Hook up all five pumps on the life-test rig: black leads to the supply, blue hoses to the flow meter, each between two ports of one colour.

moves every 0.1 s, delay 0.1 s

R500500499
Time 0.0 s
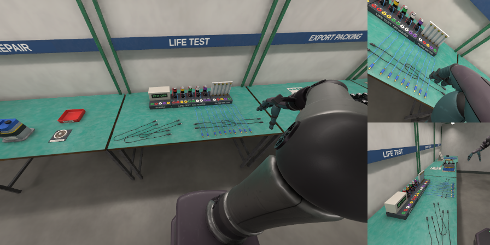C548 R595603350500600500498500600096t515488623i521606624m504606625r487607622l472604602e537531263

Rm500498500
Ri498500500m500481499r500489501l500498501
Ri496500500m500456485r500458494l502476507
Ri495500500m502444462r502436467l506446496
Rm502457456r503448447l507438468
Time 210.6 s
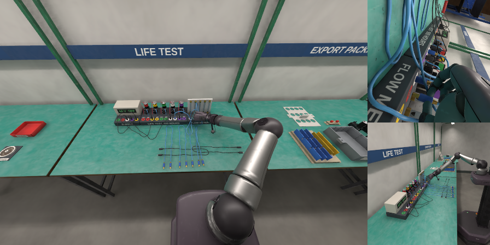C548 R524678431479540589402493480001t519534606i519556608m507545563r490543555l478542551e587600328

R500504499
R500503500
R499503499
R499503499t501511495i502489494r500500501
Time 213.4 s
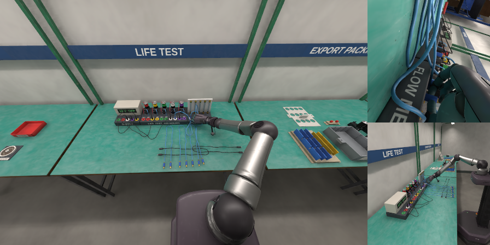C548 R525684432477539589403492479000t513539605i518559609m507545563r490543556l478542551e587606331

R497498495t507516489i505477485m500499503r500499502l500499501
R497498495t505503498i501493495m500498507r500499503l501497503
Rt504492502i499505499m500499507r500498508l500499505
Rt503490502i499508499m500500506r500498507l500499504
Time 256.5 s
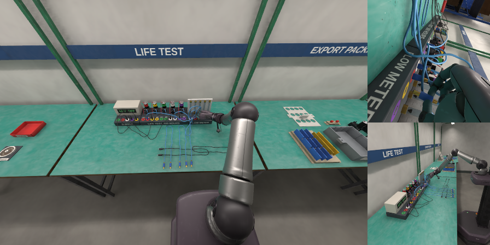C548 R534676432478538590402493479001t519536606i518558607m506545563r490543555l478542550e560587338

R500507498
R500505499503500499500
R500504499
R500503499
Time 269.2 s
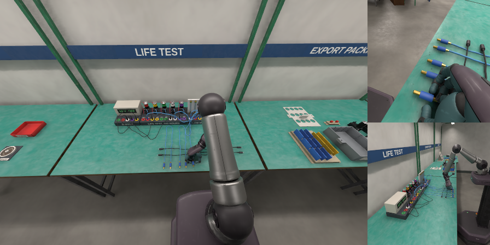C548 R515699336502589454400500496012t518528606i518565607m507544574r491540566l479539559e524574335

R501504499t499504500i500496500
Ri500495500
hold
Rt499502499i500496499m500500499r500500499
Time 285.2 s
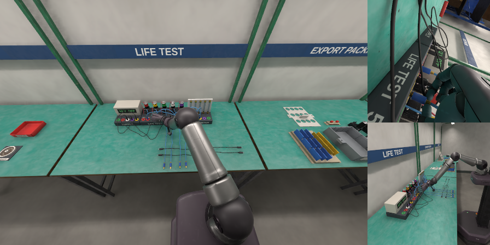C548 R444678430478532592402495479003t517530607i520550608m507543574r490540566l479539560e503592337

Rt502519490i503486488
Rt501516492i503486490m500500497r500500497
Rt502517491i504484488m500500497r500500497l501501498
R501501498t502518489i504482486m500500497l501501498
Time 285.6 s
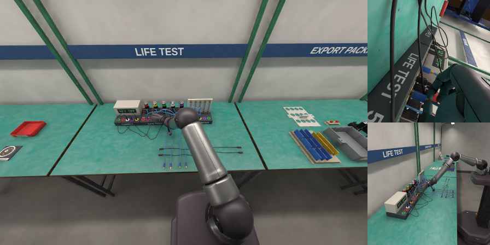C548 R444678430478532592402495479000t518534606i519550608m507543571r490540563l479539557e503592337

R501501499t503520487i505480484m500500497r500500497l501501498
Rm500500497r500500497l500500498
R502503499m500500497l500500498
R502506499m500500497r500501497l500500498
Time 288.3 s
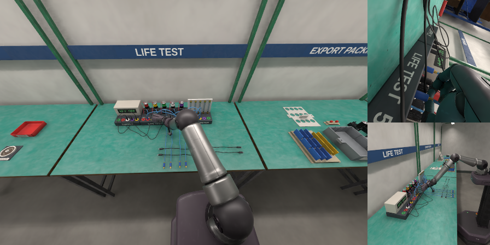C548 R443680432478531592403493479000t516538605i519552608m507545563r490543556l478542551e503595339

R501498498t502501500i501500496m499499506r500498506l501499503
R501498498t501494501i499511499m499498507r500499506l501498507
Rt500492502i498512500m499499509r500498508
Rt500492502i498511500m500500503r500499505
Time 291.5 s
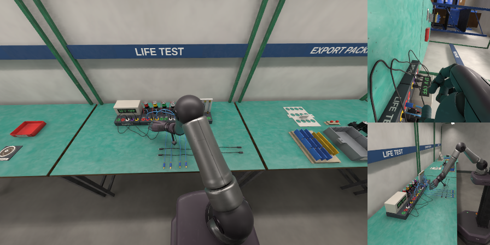C548 R449671395462554575408480468012t517528607i518566608m506543574r490540566l479539560e504569325

R535524460467491496500e502501502
R541524457464493494500e502502502
R546523453461495491500e501502502
R551521452460497488500e501502502
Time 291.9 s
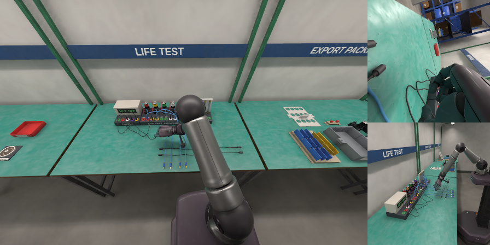C548 R461680380458580544410470469012t517528607i518566608m506543574r490540566l479539560e505569325

R555517451460499485500
R557513452461501483500
R557509455463502481500
R555505458466503480500
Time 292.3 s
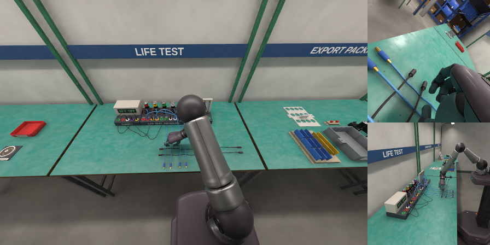C548 R480687361473596501405474482012t517528607i518566608m506543574r490540566l479539560e505569326

R550501463469504481500e501502502
R544498468474505482500e502501502
R537496474479504484500e502501502
R529496480484503487500e501501501
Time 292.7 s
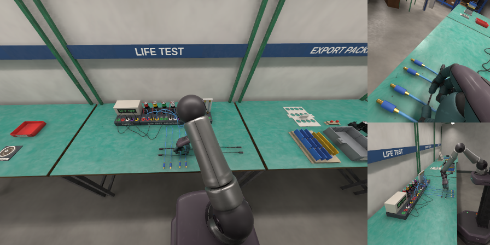C548 R498687347493594467401491493012t517528607i518566608m506543574r490540566l479539560e506570326

R520497486489502491500
R512498492494502495500
R505498496497501498500
hold
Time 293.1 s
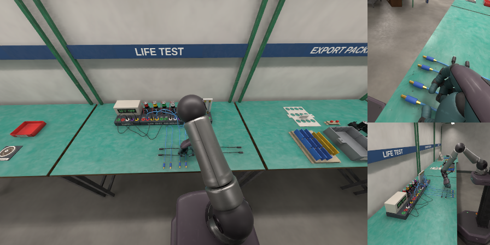C548 R504686342501589455400500497012t517528607i518566608m506543574r490540566l479539560e506570326

hold
R501500499
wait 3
R501500499
hold
hold
R500507488
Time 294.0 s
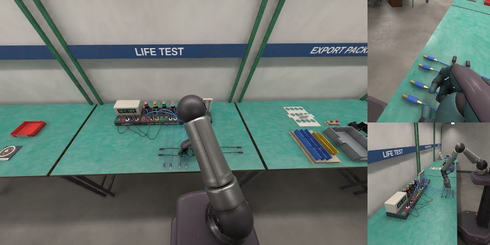C548 R505686342502589455400500497012t517528607i518566608m506543574r490540566l479539560e506570327

R500515477500501500500
R500524476
R501529484
R501527493
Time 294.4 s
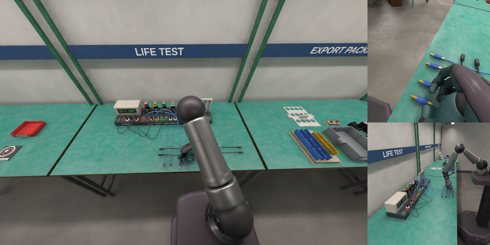C548 R504692336501589454400500498012t517528607i518566608m506543574r490540566l479539560e505571327

R501522497
R501513499
hold
Rt500505500i500495500
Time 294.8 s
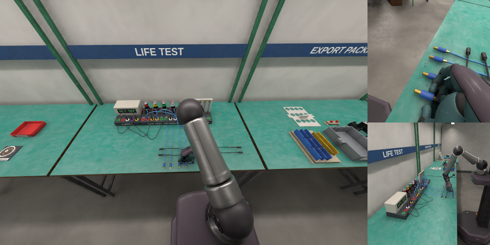C548 R504698335501589454400500498011t518528606i518566607m506543574r490540566l479539560e505577331

Ri500496501
hold
Ri500495500
hold
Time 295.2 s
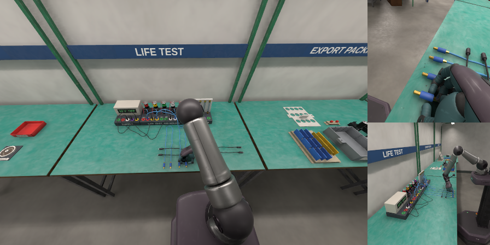C548 R504698335501589455400500498008t519531606i518564608m506543574r490540566l479539560e505577331

Rt499499500
Rt499497500i500495500
hold
hold
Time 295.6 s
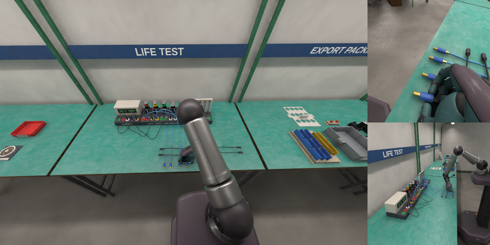C548 R504698335500589455400499498008t519530606i518562607m506543574r490540566l479539560e505577331

Rt499503499i500497499l500500499
Rt500512496i502490495m500500497r500500498l500500498
Rt501519492i503483491r500500497l501500497
Rt501519491i503483491m500500497r500500497
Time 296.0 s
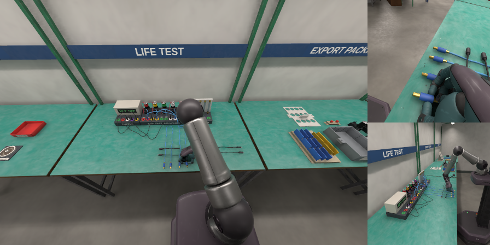C548 R504699335501589455400500498002t519534604i519558605m506543573r490540565l478540559e505577331

R501502498500500500500t500518492m500500497r500500497l501501497
Ri503485492m500500497r500500497
Rt500518491i503484492m500500497l500500498
Rt501518490m500500497r500500497l500500498
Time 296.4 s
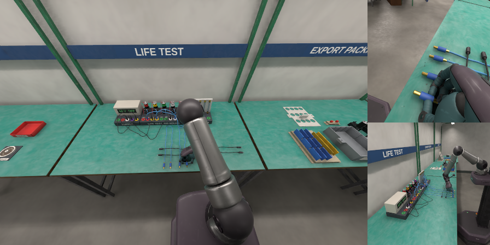C548 R504699335501589455400500498000t520536605i519557605m506543569r490540561l479540555e505577331

hold
R500500498i503483490m500500497r500501497l500501498
R500493498
R500483498m500500497r500501498l500501498
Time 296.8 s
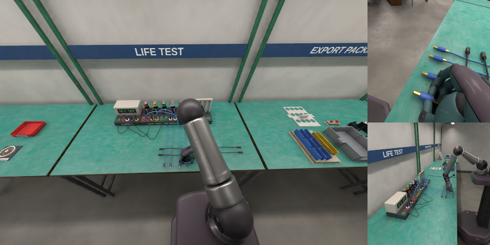C548 R504698335501589455400500498000t519536605i519558606m506543566r490540558l478541553e505577331

R501471499t501516490i503484490m500501498r500501498l500501498
R501461499t500512493i502488493m500501498
R501453499t500507496i501492496m500501498r500501498l500501498
R501458499m500501499r500501499
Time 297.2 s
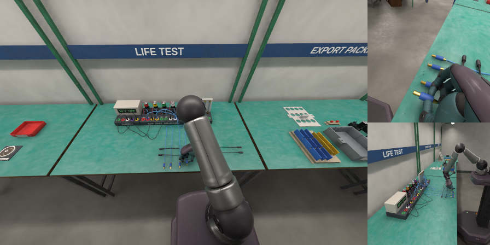C548 R504688335501589455400500498000t519536606i519558607m506544563r490541556l478542551e505570327

R501473499i501493496r499502499
R501489499l500500501
hold
hold
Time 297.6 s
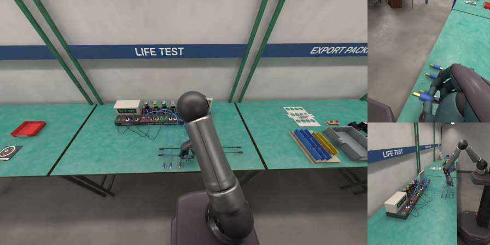C548 R504680335501589455400500498001t519535606i519557607m506545562r490543555l478542550e506563321

R504491507507499501500
R508483515515499501500
R513478522521499502500
R516479525522498502500
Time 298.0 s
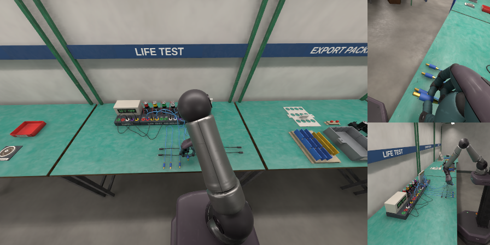C548 R506676338501593464400500497001t519535606i519557607m506545562r489543555l478542551e507560318

R518482529522498502500
R519484531522498502500
R521486534522498502500
R523488536522498502500
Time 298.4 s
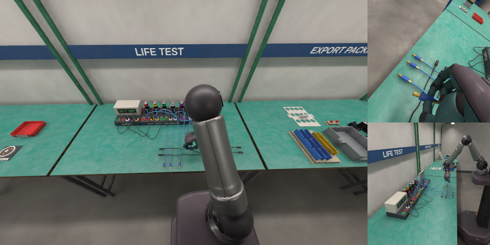C548 R512671350499599490400499494001t519535606i519557606m506545562r489543555l478542551e512552313

R524491538522498502500
R524493540522498503500
R525494542522498503500
R525496544522498503500
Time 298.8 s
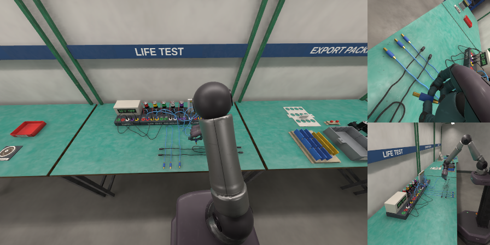C548 R520668365496599516400498491001t519535606i519557606m506545562r489543555l478542551e517551313

R526498545522498503500
R525500546522498504500
R525501547522498504500
R524503547522498504500
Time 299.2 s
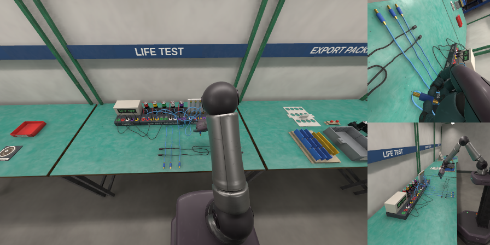C548 R528667382492591541401497488001t519535606i519557606m506545562r489543555l478542551e524554318

R523504548522498504500t501509495i502492496
R521506549522498504500
R520507549523499504500
R518508549523499505500t501511494i501490495
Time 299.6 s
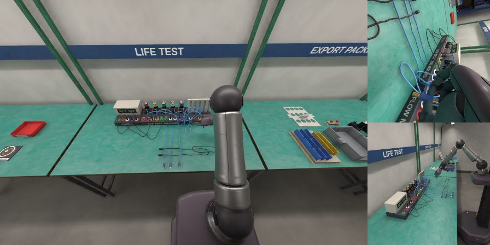C548 R536668400487577563401496484001t519535606i520558607m506545562r489543555l478542551e533561326

R516509549522499505500t501513492i501488493
R513510549522498505500t502515491i502486492
R510511548521498505500t502517490i502485491
R508512545520498505500t503519488i500483489
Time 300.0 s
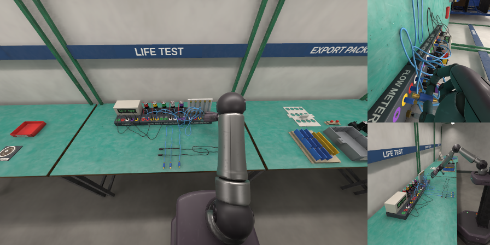C548 R541671418482557580402495481001t518536606i521557607m506545562r489543555l478542551e542573335

R505510538515499503500
R502508530t503520488i504482489
R500504518
Rt502516491i503485492
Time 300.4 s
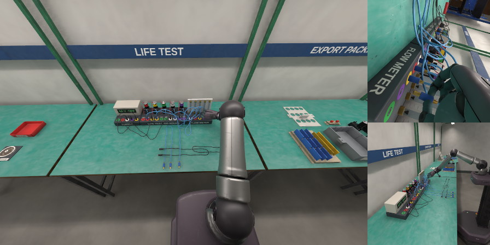C548 R543674431479543588402495479000t519536605i519557607m506545562r489543555l478542551e548587340

R500500501t501512494i502489494m500500499l500500499
Rt501509496i502492496
Rl501500500
Rm500500501
